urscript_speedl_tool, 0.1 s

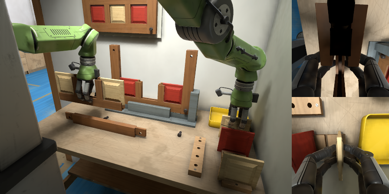R 351 390 618, 1 100 1, 34 -1 94, 11, tips 19 -14 145, 18 12 146, -18 12 146, -18 -14 146. L -242 331 730, -9 100 2, 36 1 93, 15, tips 19 15 146, 18 -16 146, -18 -16 146, -18 15 146. Base. Camera 470, 0 41 91, 100 -1 0

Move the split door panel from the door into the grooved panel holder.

speedl(in_tool([0.003, -0.002, -0.043, 0.00, 0.00, 0.00]), a=5) # right
rq_move(230) # right
set_thumb([0.000, 0.000, 0.000]) # right
set_index([0.000, 0.014, -0.001]) # right
set_middle([0.000, 0.000, 0.000]) # right
set_ring([0.000, -0.011, -0.001]) # right
speedl(in_tool([0.000, 0.000, 0.000, 0.00, 0.00, 0.00]), a=5) # left
rq_move(255) # left
set_thumb([0.000, 0.000, 0.000]) # left
set_index([0.000, 0.000, 0.000]) # left
set_middle([0.000, 0.000, 0.000]) # left
set_ring([0.000, 0.000, 0.000]) # left
set_base([0.000, 0.000, 0.00])
